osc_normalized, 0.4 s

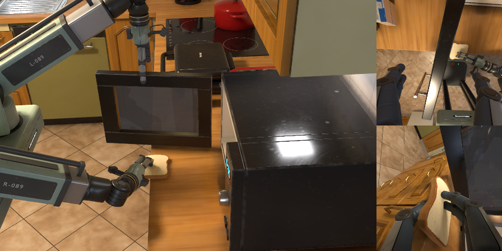R 482 176 9, 27 89 -36, 30 28 91, 6, tips 0 -11 145, 12 11 146, -12 13 146. L 495 304 306, 0 0 -100, 0 -100 0, 126, tips 0 75 145, 12 -74 147, -12 -74 147. Camera 591 -953 904, 3 84 -55, 100 -5 -3

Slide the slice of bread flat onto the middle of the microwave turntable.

[0.020, 0.015, 0.039, 0.000, 0.000, 0.000, 0.96, 0.000, 0.000, 0.000, 0.000, 0.000, 0.000, 0.000, 0.000, 0.000, 0.000, 0.000, 0.000, 0.000, 0.000, 0.000, -1.00, 0.000, 0.000, 0.000, 0.000, 0.000, 0.000, 0.000, 0.000, 0.000]
